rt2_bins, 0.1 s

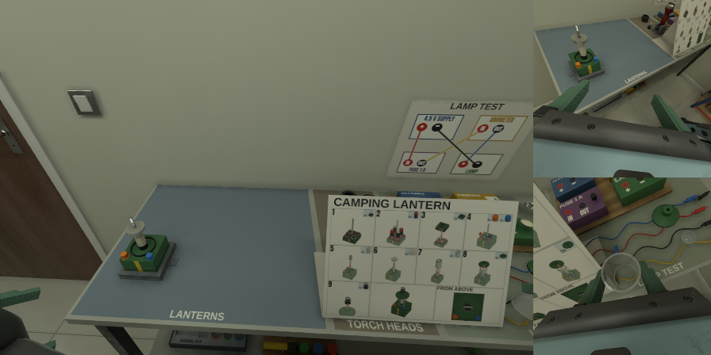R 584 -451 128, 62 2 -78, 5 -100 1, 57. L 201 447 199, 76 -37 -53, -45 -89 -4, 110. Base. Camera 134 27 628, 77 25 -58, 31 -95 0

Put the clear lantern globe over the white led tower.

0 112 140 136 127 128 138 134 128 128 128 128 128 128 0 128 128 128
